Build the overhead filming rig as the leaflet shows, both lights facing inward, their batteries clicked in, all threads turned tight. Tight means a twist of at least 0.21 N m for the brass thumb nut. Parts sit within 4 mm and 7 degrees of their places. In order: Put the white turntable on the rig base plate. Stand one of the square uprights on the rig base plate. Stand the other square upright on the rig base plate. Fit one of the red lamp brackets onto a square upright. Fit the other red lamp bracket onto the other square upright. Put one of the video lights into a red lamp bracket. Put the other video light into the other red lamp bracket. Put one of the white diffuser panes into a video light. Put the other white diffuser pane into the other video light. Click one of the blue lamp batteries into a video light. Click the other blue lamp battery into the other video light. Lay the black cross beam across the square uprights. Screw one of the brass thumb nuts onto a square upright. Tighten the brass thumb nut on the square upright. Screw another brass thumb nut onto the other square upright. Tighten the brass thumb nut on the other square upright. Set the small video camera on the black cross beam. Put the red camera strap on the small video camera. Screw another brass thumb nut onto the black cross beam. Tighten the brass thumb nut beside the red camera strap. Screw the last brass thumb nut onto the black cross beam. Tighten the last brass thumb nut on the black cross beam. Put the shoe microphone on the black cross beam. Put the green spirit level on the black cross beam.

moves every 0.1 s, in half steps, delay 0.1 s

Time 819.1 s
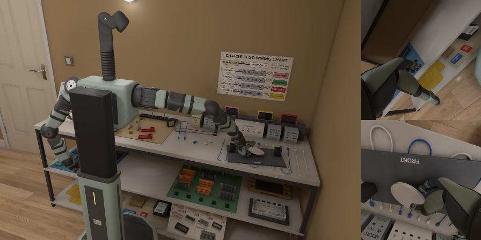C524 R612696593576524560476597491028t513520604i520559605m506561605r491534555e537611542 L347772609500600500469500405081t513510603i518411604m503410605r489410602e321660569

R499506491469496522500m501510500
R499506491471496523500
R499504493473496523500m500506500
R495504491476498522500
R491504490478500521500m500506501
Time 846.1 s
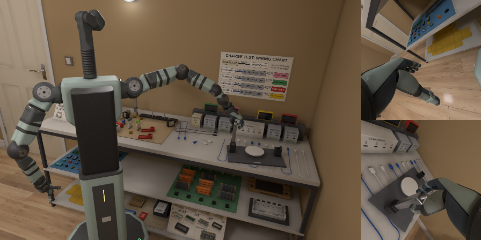C524 R587661603500600501600500491031t513517605i520561605m505561605r492534555e501583617 L305772563500600500534500406081t513510603i518411604m503410605r489410602e308660515

R496444500m500502500
R491444505500496500500
R483446514500494500500
R458448535500488500500
R431452557500482500500
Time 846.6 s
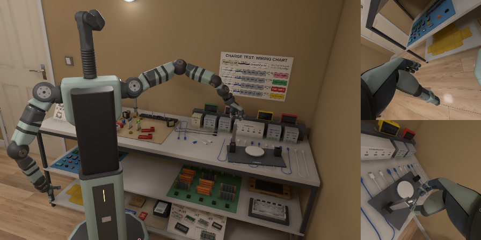C524 R585647604500600501600500494035t512516605i520563605m505564605r492534555e497575619 L305772563500600500534500406081t513510603i518411604m503410605r489410602e308660515

R413464574500478500500
R404474582498480501500
R400482584498480501500
R400488584500480500500
R399492582501482502500e411480550
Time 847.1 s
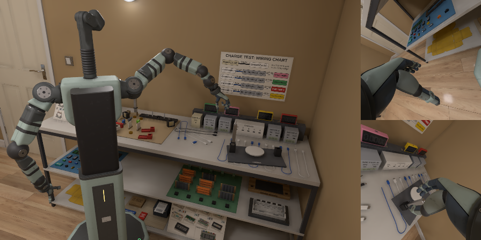C524 R563638623501600500599499511035t512516605i520564605m505564605r492534555e478563633 L305772563500600500534500406081t513510603i518411604m503410605r489410602e308660515

R399494582501482502500
R399496582501482502500
R399496582500482500500
R398496580498482501500
R398498580500482500500
